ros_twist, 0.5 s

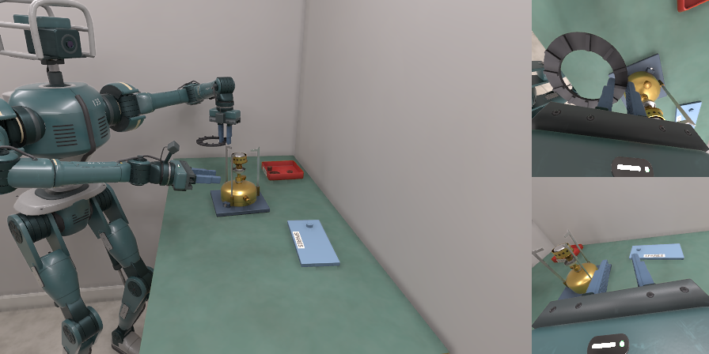R 561 98 202, 58 79 -21, 81 -59 0, 40. L 382 402 207, 1 0 -100, 99 13 0, 21. Base. Camera 1136 -637 590, -44 81 -38, 87 49 4

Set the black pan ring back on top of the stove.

right_twist: {linear: {x: 0.000, y: 0.000, z: 0.000}, angular: {x: 0.00, y: 0.00, z: 0.00}}
right_gripper: {position: 0.040}
left_twist: {linear: {x: 0.211, y: -0.093, z: 0.118}, angular: {x: 0.00, y: 0.01, z: -0.23}}
left_gripper: {position: 0.000}
cmd_vel: {linear: {x: 0.000, y: 0.000}, angular: {z: 0.000}}
